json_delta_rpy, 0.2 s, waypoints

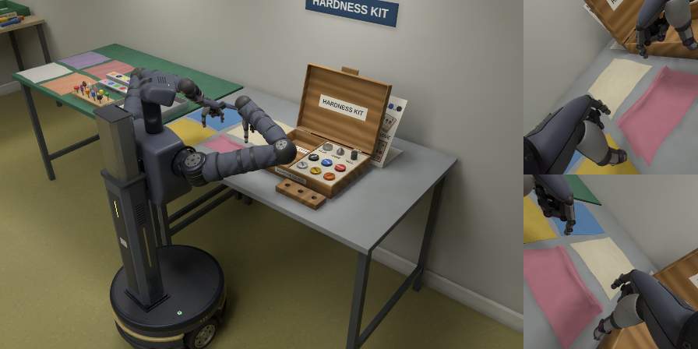R 451 -115 101, 0 1 -100, 90 44 0, 53, tips 15 0 126, 15 93 125, 6 43 74, -10 40 66, -21 40 59. L 421 94 101, 1 1 -100, -96 28 0, 49, tips 15 -4 125, 15 -93 126, 6 -44 74, -10 -41 66, -21 -39 60. Base. Camera -859 -1468 1123, 60 59 -55, 69 -72 -1

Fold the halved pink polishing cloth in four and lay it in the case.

{"right": {"position": {"x": 5.7, "y": 6.1, "z": -1.1}, "rotation": {"roll": 1.0, "pitch": 0.6, "yaw": 7.0}, "grip": 0.46, "thumb": {"thumb_x": 0.1, "thumb_y": 3.9, "thumb_z": -1.1}, "index": {"index_x": 0.0, "index_y": -12.0, "index_z": 0.0}, "middle": {"middle_x": 0.0, "middle_y": 0.0, "middle_z": -0.1}, "ring": {"ring_x": 0.0, "ring_y": 0.1, "ring_z": -0.1}, "little": {"little_x": 0.3, "little_y": 0.0, "little_z": 0.0}}, "left": {"position": {"x": -9.6, "y": -6.7, "z": -2.1}, "rotation": {"roll": 0.9, "pitch": -0.4, "yaw": -7.5}, "grip": 0.37, "thumb": {"thumb_x": 0.0, "thumb_y": -12.0, "thumb_z": 0.0}, "index": {"index_x": 0.0, "index_y": 10.0, "index_z": 0.0}, "middle": {"middle_x": 0.0, "middle_y": 0.0, "middle_z": -0.1}, "ring": {"ring_x": 0.0, "ring_y": 0.0, "ring_z": -0.5}, "little": {"little_x": -0.6, "little_y": -0.1, "little_z": -0.7}}}
